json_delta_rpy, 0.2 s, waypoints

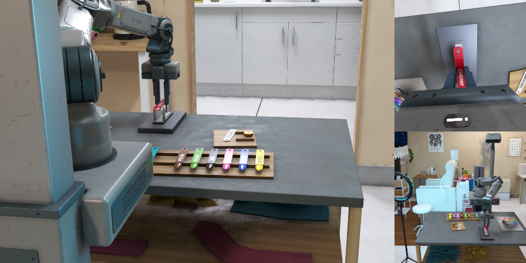R 728 -12 78, 0 0 -100, -2 -100 0, 19. Base. Camera -912 -427 508, 94 17 -30, 18 -98 -2

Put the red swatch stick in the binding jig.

{"arm": {"position": {"x": 0.1, "y": 0.1, "z": -5.0}, "grip": 0.09}}
